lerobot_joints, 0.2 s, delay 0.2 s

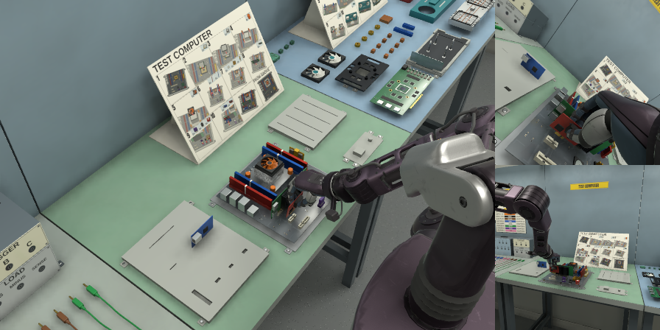R joints 44 83 -89 109 -18 -28 106, 431 -366 82, 28 0 -96, 96 -1 28, 5, tips 13 30 105, 20 48 106, 6 48 105, -9 35 47, -18 35 43. Torso joints 796. Base. Camera 43 357 1043, 41 -56 -72, -80 -60 0
{"j1.pos": 43.9, "j2.pos": 83.1, "j3.pos": -89.2, "j4.pos": 109.5, "j5.pos": -18.1, "j6.pos": -27.9, "j7.pos": 106.4, "grip.pos": 6, "thumb_x.pos": 12.7, "thumb_y.pos": 29.8, "thumb_z.pos": 104.6, "index_x.pos": 20.4, "index_y.pos": 47.5, "index_z.pos": 105.7, "middle_x.pos": 5.5, "middle_y.pos": 47.7, "middle_z.pos": 105.1, "ring_x.pos": -8.8, "ring_y.pos": 35.3, "ring_z.pos": 47.4, "little_x.pos": -18.1, "little_y.pos": 34.7, "little_z.pos": 42.8, "t1.pos": 796.0, "forward.pos": 0.0, "left.pos": 0.0, "turn_left.pos": 0.0}

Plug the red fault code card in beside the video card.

{"j1.pos": 43.0, "j2.pos": 82.4, "j3.pos": -89.1, "j4.pos": 108.6, "j5.pos": -20.0, "j6.pos": -28.1, "j7.pos": 108.1, "grip.pos": 0, "thumb_x.pos": 13.7, "thumb_y.pos": 42.1, "thumb_z.pos": 100.4, "index_x.pos": 19.1, "index_y.pos": 42.3, "index_z.pos": 103.0, "middle_x.pos": 4.7, "middle_y.pos": 42.5, "middle_z.pos": 102.6, "ring_x.pos": -9.0, "ring_y.pos": 35.5, "ring_z.pos": 47.2, "little_x.pos": -17.6, "little_y.pos": 34.3, "little_z.pos": 43.0, "t1.pos": 796.0, "forward.pos": 0.0, "left.pos": -0.1, "turn_left.pos": 0.0}
